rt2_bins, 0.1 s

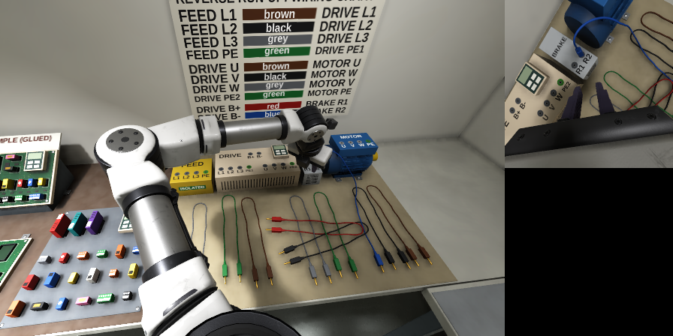R 745 -236 131, 34 -26 -91, -67 -74 -4, 26. Base. Head -6 43. Camera 252 -8 608, 72 -7 -69, -10 -100 0

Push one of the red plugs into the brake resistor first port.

0 124 131 127 137 136 121 194 128 128 128 128 128
